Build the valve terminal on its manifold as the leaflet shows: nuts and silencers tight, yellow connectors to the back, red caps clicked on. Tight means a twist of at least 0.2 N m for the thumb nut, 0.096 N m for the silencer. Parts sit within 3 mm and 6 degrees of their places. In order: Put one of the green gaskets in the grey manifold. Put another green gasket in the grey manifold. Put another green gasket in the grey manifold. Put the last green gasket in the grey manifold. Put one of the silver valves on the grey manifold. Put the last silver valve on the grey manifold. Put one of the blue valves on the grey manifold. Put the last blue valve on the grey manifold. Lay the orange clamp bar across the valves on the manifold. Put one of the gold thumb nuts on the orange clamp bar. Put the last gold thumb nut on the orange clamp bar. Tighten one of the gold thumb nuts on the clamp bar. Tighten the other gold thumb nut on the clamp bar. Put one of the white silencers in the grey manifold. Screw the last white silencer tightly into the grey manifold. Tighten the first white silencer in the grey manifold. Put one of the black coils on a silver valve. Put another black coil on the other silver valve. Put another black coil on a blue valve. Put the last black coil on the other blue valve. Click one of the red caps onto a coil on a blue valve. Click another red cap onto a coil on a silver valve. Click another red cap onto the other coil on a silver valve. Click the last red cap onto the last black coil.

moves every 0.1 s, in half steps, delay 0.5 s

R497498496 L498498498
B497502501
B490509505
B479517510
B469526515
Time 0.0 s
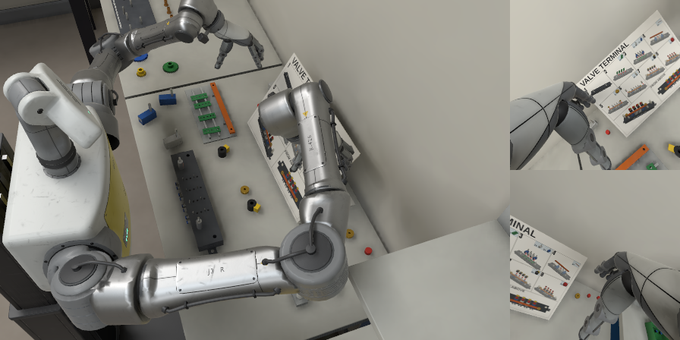C554 R542727425500600500598500517104t509490633i525612635m507613635r489613631e525673333 L493739524500600500402500483104t509510633i525388635m507387635r489387631e397739535

B460532518
B454537521
L498498498 B450539523
B450541524
B452539523
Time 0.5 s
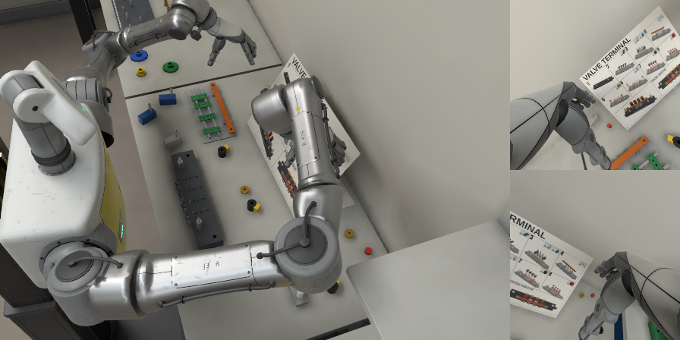C554 R535727430499600500598501519104t509490633i525612635m507613635r489613631e521673337 L485739529499600500402499481104t509510633i525388635m507387635r489387631e390739537

B456536521
B462530518
B470524514
B481516509
B492507504
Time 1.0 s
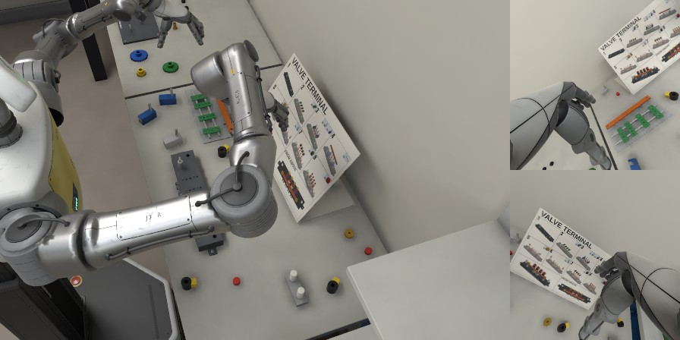C554 R502727456500600500596500527104t509490633i525612635m507613635r489613631e497673361 L444739551500600500404500473104t509510633i525388635m507387635r489387631e352739550

hold
hold
hold
hold
hold
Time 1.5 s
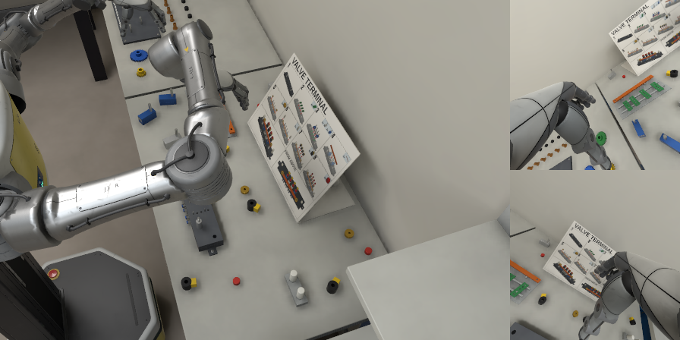C554 R480726471500600500595500532104t509490633i525612635m507613635r489613631e478674377 L417739563500600500405500468104t509510633i525388635m507387635r489387631e322739558

hold
hold
hold
hold
hold
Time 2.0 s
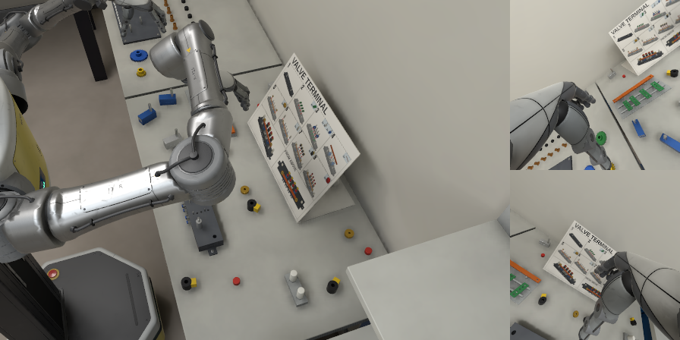C554 R481727471500600500595500532104t509490633i525612635m507613635r489613631e478673378 L418739562500600500405500468104t509510633i525388635m507387635r489387631e322739558

R498494498 L498494498
R498484498e500488502 L498484498e502486502
R499470496e500474502 L499468496e502470500
R499454496e500460502 L499454496e502456500
R497444496e498452502 L497444496e505450503
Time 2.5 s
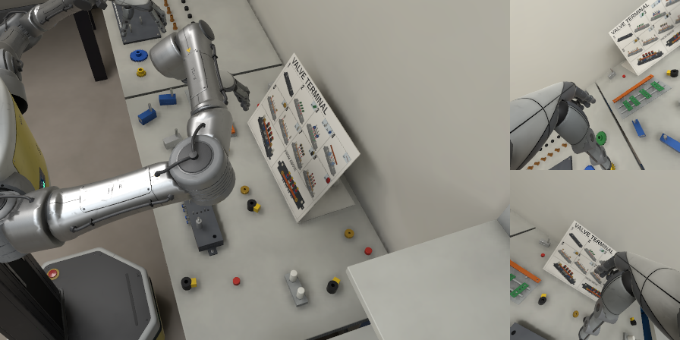C554 R481727471500600500595500532104t509490633i525612635m507613635r489613631e478673378 L418739562500600500405500468104t509510633i525388635m507387635r489387631e322739558

R497446496e498454502 L497446496e505452503
R497450496e498458502 L498450498e505454503
R500458498e501462504 L500456498e504458501
R500460498e501462504 L498458498e502460500
R497458496e501460504 L497458496e502460500
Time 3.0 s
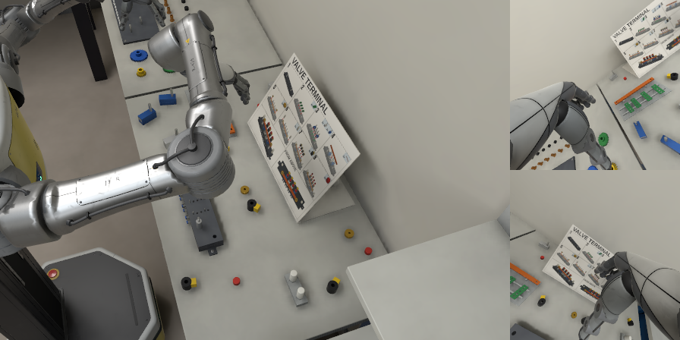C554 R481720471500600500595500532104t509490633i525612635m507613635r489613631e478668378 L418732562500600500405500468104t509510633i525388635m507387635r489387631e322733558

R497456496e500460502 L497456496e502458500
R497456496e501460504 L497456496e502458500
R497458496e501460504 L497456496e502458500
R497464496e501464504 L499464496e500462498
R500476498e503476504 L500476498e500474498
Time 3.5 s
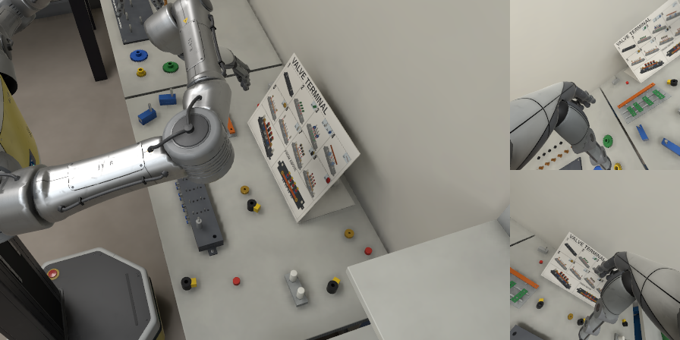C554 R481707471500600500595500532104t509490633i525612635m507613635r489613631e478654378 L418719562500600500405500468104t509510633i525388635m507387635r489387631e322719559

hold
hold
hold
R497496496
hold
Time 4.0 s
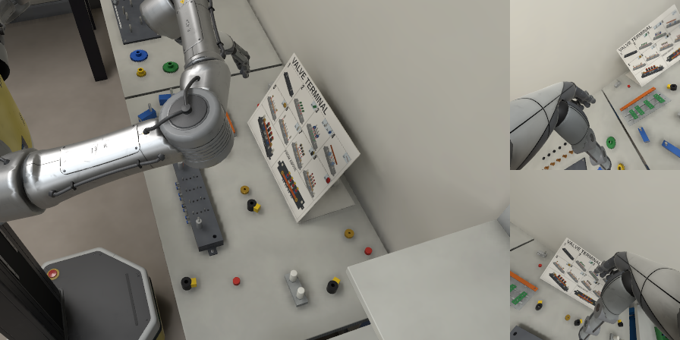C554 R481698471500600500595500532104t509490633i525612635m507613635r489613631e478645377 L418710562500600500405500468104t509510633i525388635m507387635r489387631e322711558

hold
R493502497505502503500
R486506500510504513500
R474512502518508524500e507520483
R464512504526512534500e508524476
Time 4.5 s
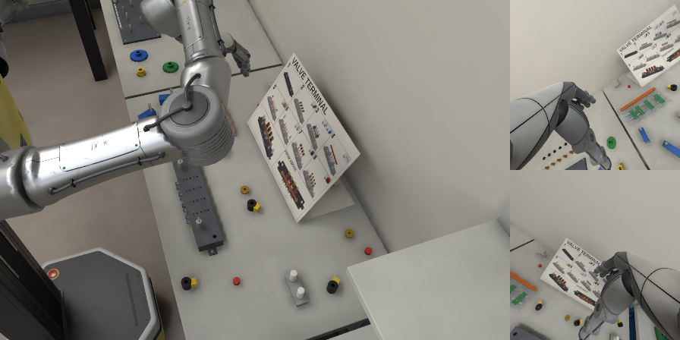C554 R481697471500600500595500532104t509490633i525612635m507613635r489613631e478644378 L418709562500600500405500468104t509510633i525388635m507387635r489387631e322710558

R452512505533518543500e511534466
R444506507539524557500e512544458
R436496508545532568500e511550452
R438478508547540580500e509558444
R442460505549548594500e507566430
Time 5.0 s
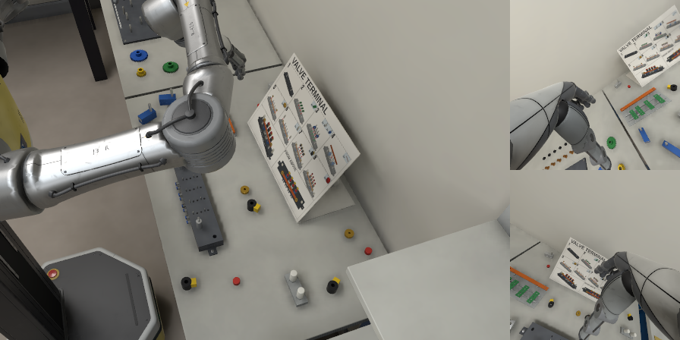C554 R476700473485598512596511527104t509490633i525612635m507613635r489613631e479647374 L418709562500600500405500468104t509510633i525388635m507387635r489387631e322710558

R453440499549556606500e502570425
R474420490547562618500e497576417
R503404477545568631500e490578412
R535398464541572643500e481582406 L497498496
R571400446538574654500e472578399
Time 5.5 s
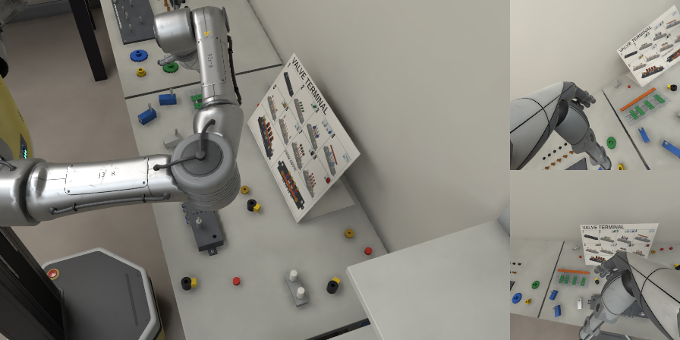C554 R460697477447568550583555514104t509490633i525612635m507613635r489613631e482657364 L418709562500600500405500468104t509510633i525388635m507387635r489387631e322710558

R606412427536572662500e462578399
R637434404537570670500e453578396
R660448384543570669500e448562401
R671472366546572663500
R669502348549572656500
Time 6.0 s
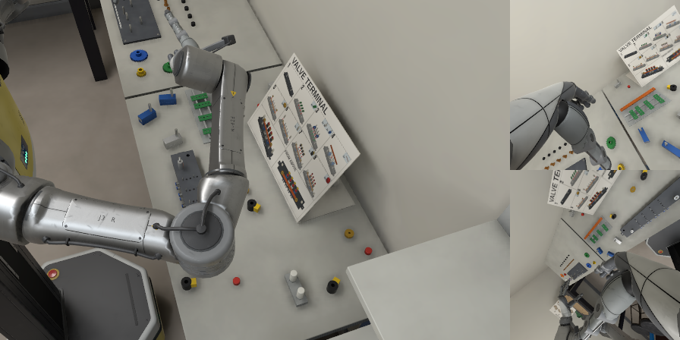C554 R461671474467481592493598518104t509490633i525612635m506613635r489613631e480674342 L418709562500600500405500468104t509510633i525388635m507387635r489387631e322710558

R654542334550574652500
R631582326549576646500e437520421
R602610322546578639500e438512429
R568626325538580626500e441502436
R533622335527580607500e449488447
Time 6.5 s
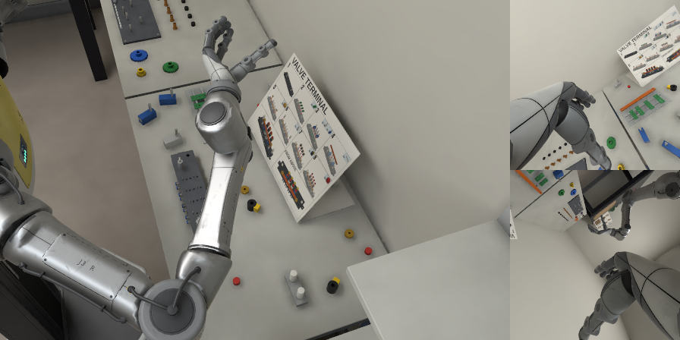C554 R504658447569483570429505570104t509490633i525612635m506613635r489613631e469686315 L418709562500600500405500468104t509510633i525388635m507387635r489387631e322710558

R504610345512576589500e457482456
R484592359495564574500e469474468
R471572377481546562500e478470477
R461554395474530551500e483470482
R452538410471518545500e488474488
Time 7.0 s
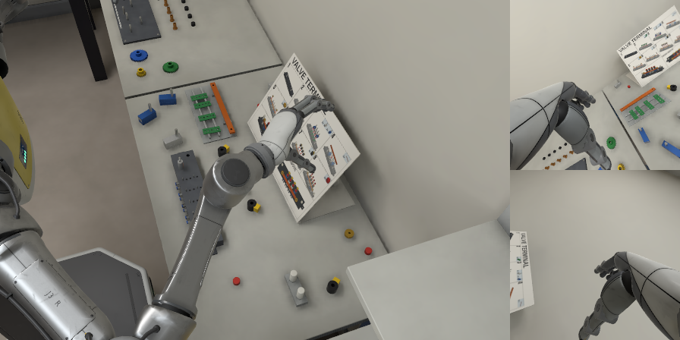C554 R533686401571566525530439574104t509490633i525612635m506613635r489613631e453688294 L418709562500600500405500468104t509510633i525388635m507387635r489387631e322710558

R446530424472510543500e493478493
R443522436474504539500e493480493
R445514448477502534500e495480495
R451510457482500529500e500488500
R459504468486498525500e502492502
